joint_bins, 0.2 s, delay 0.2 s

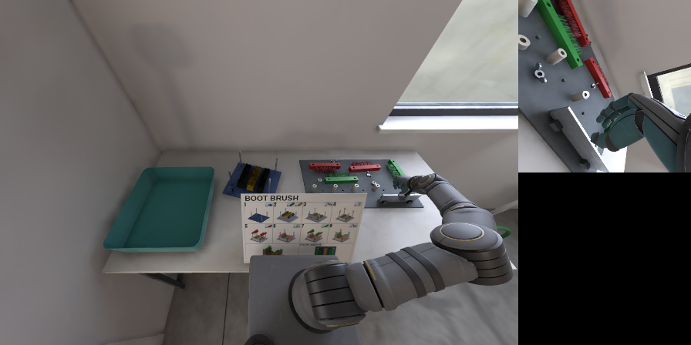R joints 83 63 48 72 -33 24 -49, 452 -468 110, 0 -34 -94, 100 0 0, 17, tips 12 25 105, 20 54 105, 5 55 105. Torso joints 581. Base. Head 0 50. Camera 16 155 749, 64 0 -76, 0 -100 0

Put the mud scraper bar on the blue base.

128 129 128 127 128 128 128 56 128 128 128 128 128 128 128 128 128 128 128 126 128 128 128
